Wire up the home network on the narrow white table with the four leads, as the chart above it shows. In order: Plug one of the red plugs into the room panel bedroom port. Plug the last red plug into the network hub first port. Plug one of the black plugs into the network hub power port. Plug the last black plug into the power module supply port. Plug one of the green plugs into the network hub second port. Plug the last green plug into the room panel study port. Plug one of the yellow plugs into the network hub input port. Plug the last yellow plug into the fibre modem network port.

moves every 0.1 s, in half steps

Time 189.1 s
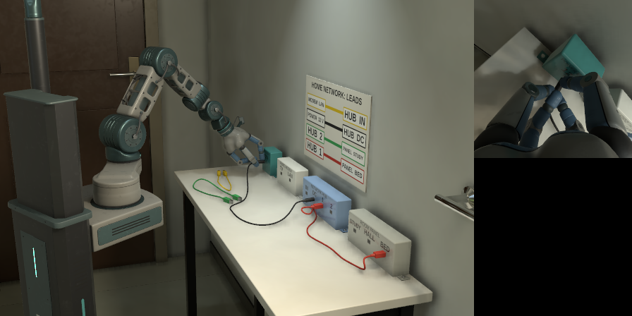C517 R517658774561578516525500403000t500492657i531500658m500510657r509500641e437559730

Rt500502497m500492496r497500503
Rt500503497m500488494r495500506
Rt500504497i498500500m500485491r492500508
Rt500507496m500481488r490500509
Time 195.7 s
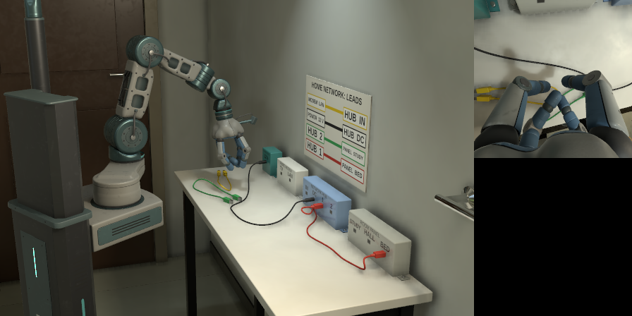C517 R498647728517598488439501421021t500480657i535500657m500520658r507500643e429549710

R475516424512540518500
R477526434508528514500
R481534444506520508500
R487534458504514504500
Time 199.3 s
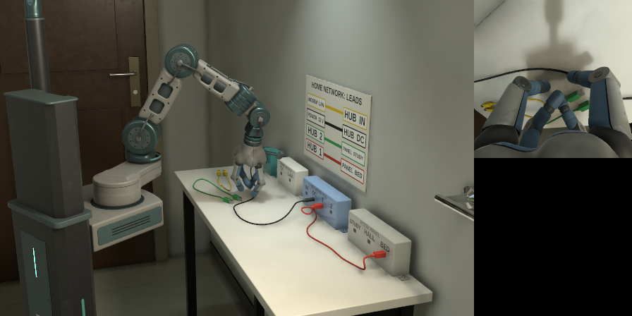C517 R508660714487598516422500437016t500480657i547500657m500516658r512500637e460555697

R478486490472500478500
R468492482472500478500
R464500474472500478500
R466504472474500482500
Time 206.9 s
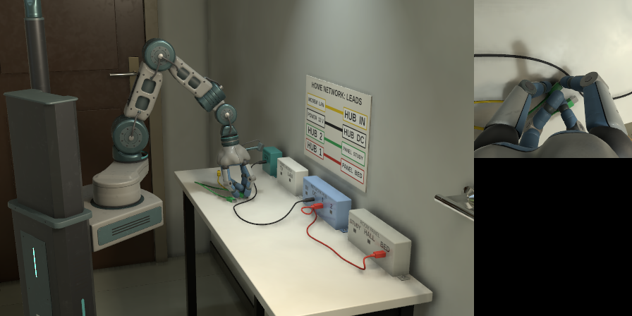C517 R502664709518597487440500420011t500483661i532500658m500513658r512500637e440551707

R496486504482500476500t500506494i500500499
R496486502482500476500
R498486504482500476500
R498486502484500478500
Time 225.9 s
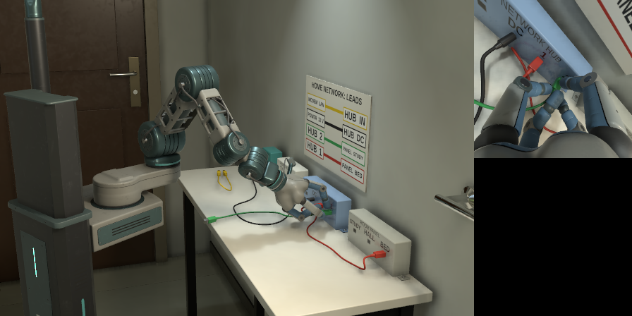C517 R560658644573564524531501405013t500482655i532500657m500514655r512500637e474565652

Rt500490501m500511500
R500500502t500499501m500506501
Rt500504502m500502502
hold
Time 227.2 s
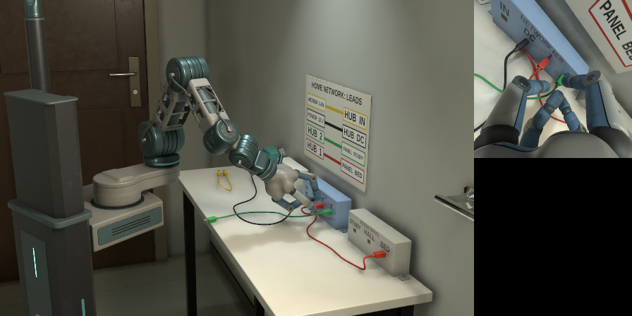C517 R550650644570568524533500405022t500480657i535500657m500520657r512500637e467559656

R410472517492490520500
R400480521490486526500
R394488521488484532500
R392494523486482536500
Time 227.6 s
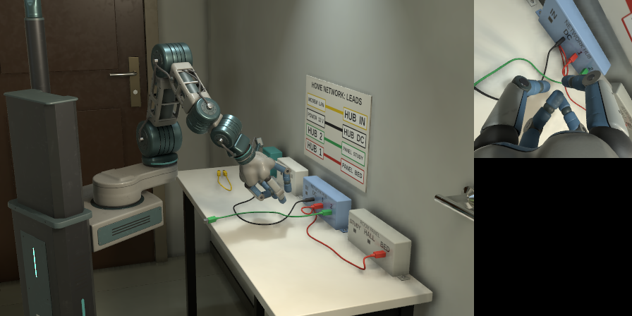C517 R528647649553582524542499409022t500480657i535500657m500520657r512500637e455551668

R392498525484482536500
R392500525484482534500
R398506523484484532500
R406512521486486528500
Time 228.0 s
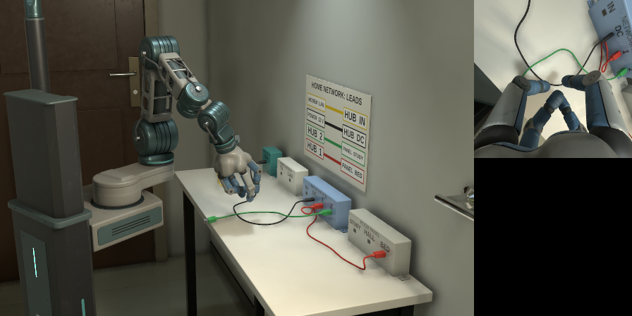C517 R505647654530594518553499415022t500480657i535500657m500520657r512500637e445547682

R416522517488488522500
R428532515492492516500
R448536511494496510500
R466534508496496506500e488502498
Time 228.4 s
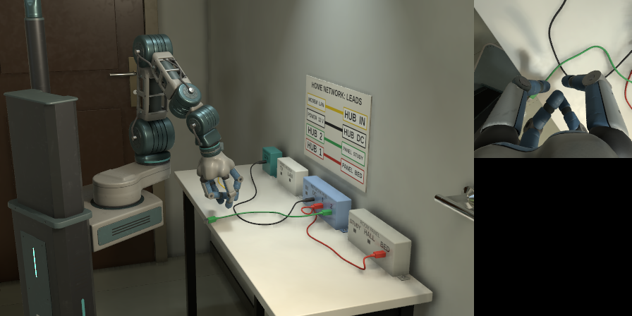C517 R492653657521597514557500418022t500480657i535500657m500520657r512500637e439546688

R480524504
R490516502500500502500
hold
hold
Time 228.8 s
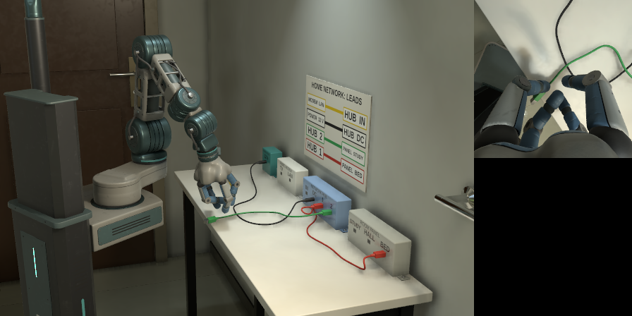C517 R489657657520597514558500418022t500480657i535500657m500520657r512500637e439547686

R500500500
hold
Rt500498500i510500500m500502500
hold
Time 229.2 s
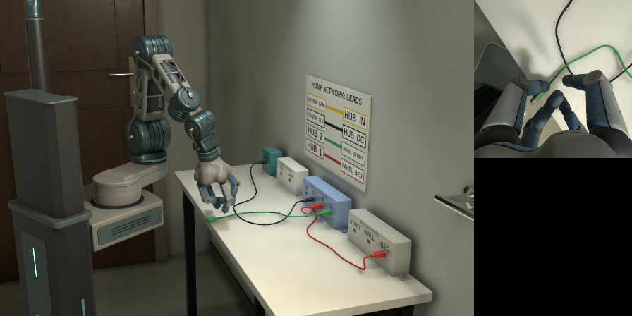C517 R489657657520597514558500418023t500479657i539500657m500521657r512500637e439547686

hold
hold
hold
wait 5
R490506496
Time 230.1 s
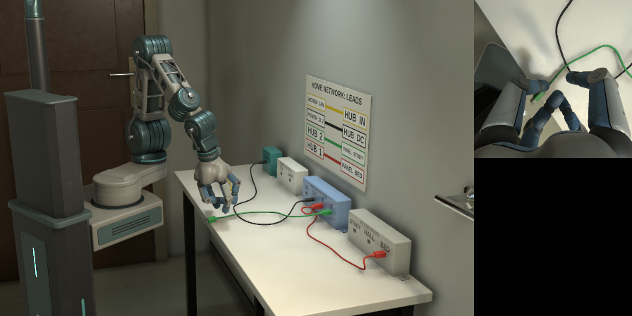C517 R489657657520597514558500418025t500478657i545500657m500522657r512500637e439547686

R478512494
R472516492500498500500
R474518492
R484522494
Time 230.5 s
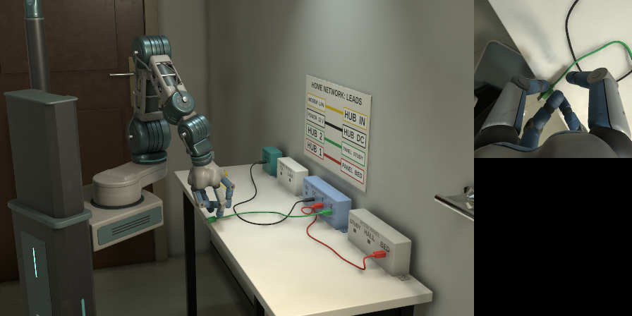C517 R484660655520597514558500419025t500478657i545500657m500522657r512500637e438547685

R492522498
R498518500
R500514500
R502508500
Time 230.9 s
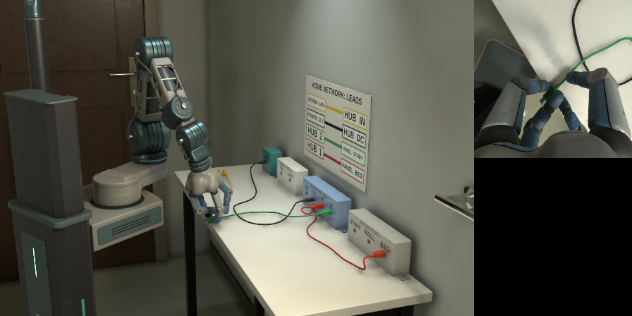C517 R483665655520597514558500419025t500478657i545500657m500522657r512500637e440548682

hold
hold
R500500500
Rt500507501m500495500
hold
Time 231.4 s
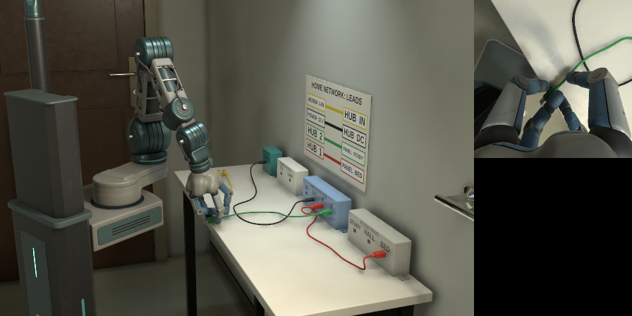C517 R483665655520597514558500419024t500479657i545500657m500522657r512500637e440548682

Rt500507501m500495500
Rt500508500m500495500
Rt500507500m500495500
R500502500t500508499m500495500
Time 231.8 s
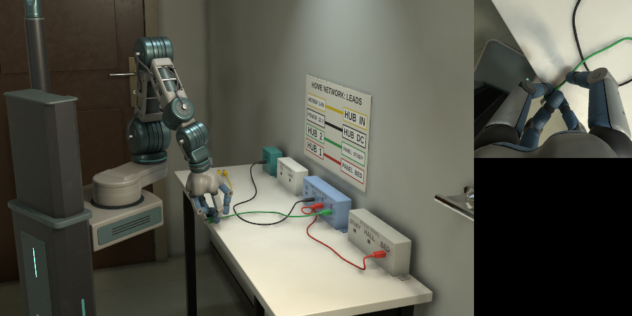C517 R483665655519597514558500419011t500487659i545500657m500517658r512500637e440548682

Rt500510497m500495500
Rt500510495m500495500
Rt500507495m500495500
Rt500501497m500494499
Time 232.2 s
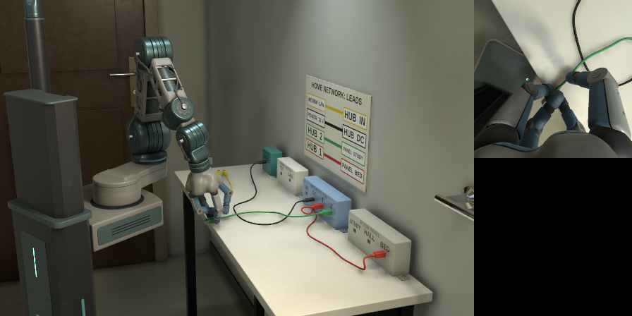C517 R483665655520597514558500419009t500489659i545500657m500517660r512500637e440548682

Rt500497498m500492498
Rt500497498m500490496
Rt500501497m500488495
Rt500506497m500490495
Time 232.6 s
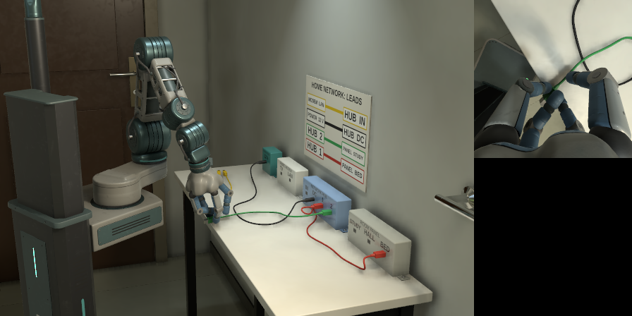C517 R483665655520597514558500419010t500483658i545500657m500512659r512500637e440548682

Rt500511496m500493496
R500502500500498500500t500509499m500495497
R502500498500490500500t500507500m500496497
R506500492500478502500t500507500
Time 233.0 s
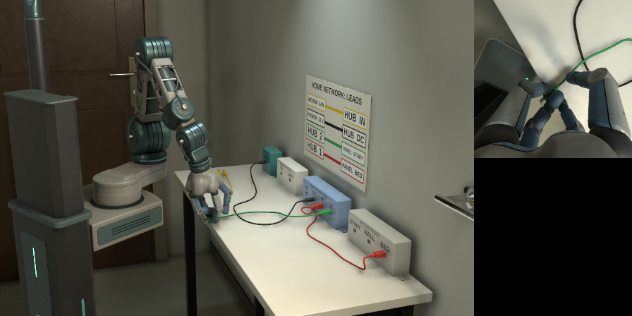C517 R483665655519597514561500421009t500486659i545500657m500514659r512500637e440548682

R510498488498466502500t500510498
R514498484498458502500t500512495m500492495
R514498484498456502500t500512493m500489495
R516498482498456500500t500505495m500489494
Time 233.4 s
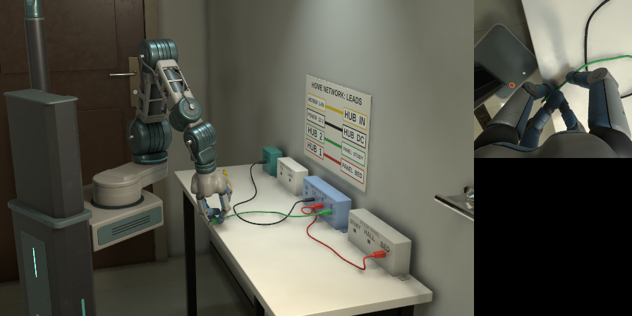C517 R486664652513598518581500441008t500489659i545500657m500516659r512500637e444549678

R518498480498454500500t500500497m500489495
R520498480498456502500t500498498
R522500478498456502500t500501497
R522500478498456500500t500504496m500491496
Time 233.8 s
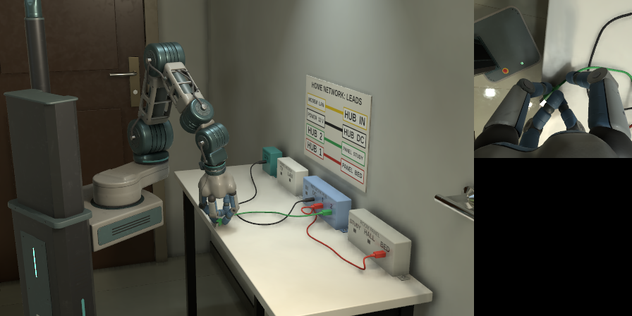C517 R490664648506598520596500472009t500485658i545500657m500513657r512500637e450551673

R522500478498456500500
R524500478498456500500
R526500476498456500500
R528500472496456500500
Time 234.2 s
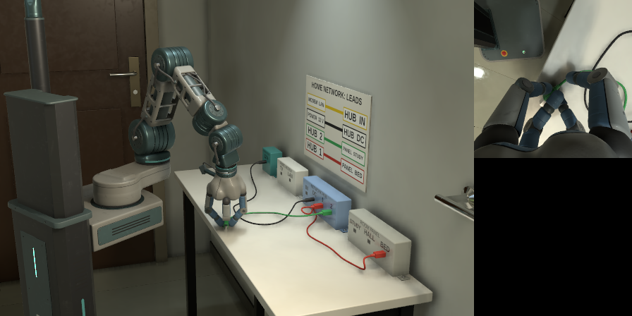C517 R495664643499598520600500505009t500485657i545500657m500513657r512500637e456554669

R528500470496456500500
R530500472498456500500
R530500472498456498500
R528502472498462498500
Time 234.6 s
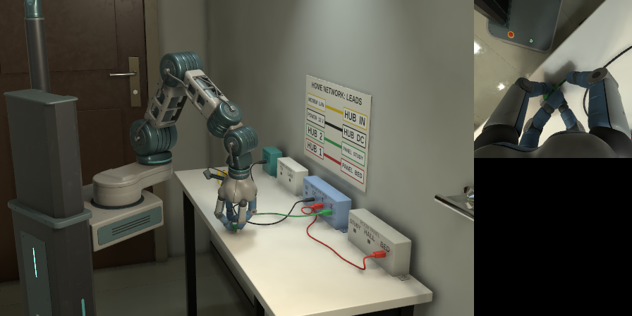C517 R501664637493598517593500538009t500485656i545500657m500513657r512500637e463558666

R522504476498474500500
R514504482498486500500
R508502486
R504502492500498498500
